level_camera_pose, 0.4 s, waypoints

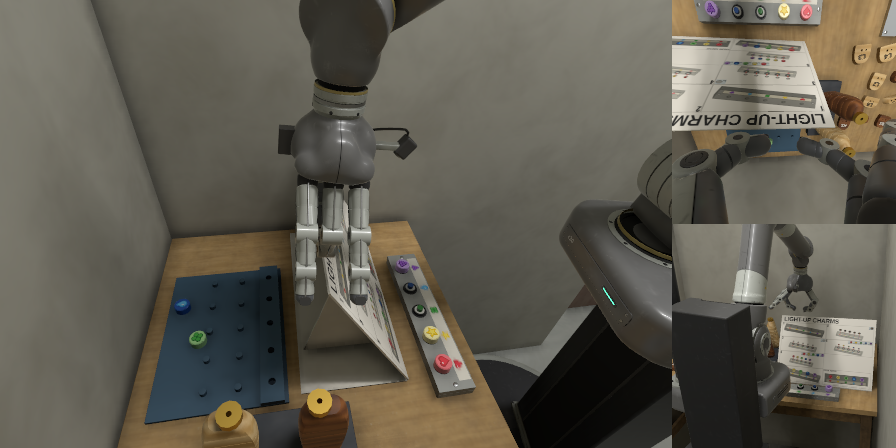R -7 338 380, -9 99 -9, 12 -8 -99, 31, tips 0 -28 158, 30 124 157, 0 26 160, -30 124 157. Base. Camera 1451, 3 64 77, 100 -4 0
R498584345491599491512492401031t500500500i500500500m500500500r500500500 B500500500

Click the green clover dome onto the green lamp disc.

R467608345492599488533491406030t500500499
